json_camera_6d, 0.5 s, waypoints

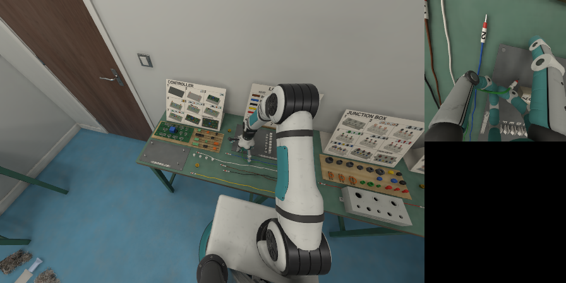R 204 54 1014, 1 55 84, 83 -47 30, 0, tips 0 -6 132, 91 -30 144, 6 6 133, -6 5 131, -91 -29 144. Base. Camera 1760, 0 -55 -83
{"arm": {"position": [0.204, 0.054, 1.014], "rotation": [-0.553, -0.694, 0.461, 0.833, -0.465, 0.300], "gripper": 0.000, "thumb": [0.000, -0.006, 0.132], "index": [0.091, -0.030, 0.144], "middle": [0.006, 0.006, 0.133], "ring": [-0.006, 0.005, 0.131], "little": [-0.091, -0.029, 0.144]}, "base": [0.000, 0.000, 0.000]}

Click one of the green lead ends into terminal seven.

{"arm": {"position": [0.204, 0.068, 1.033], "rotation": [-0.553, -0.694, 0.461, 0.833, -0.465, 0.299], "gripper": 0.000, "thumb": [0.000, -0.004, 0.131], "index": [0.093, -0.030, 0.143], "middle": [0.003, 0.004, 0.131], "ring": [-0.003, 0.004, 0.130], "little": [-0.093, -0.030, 0.144]}, "base": [0.000, 0.000, 0.000]}
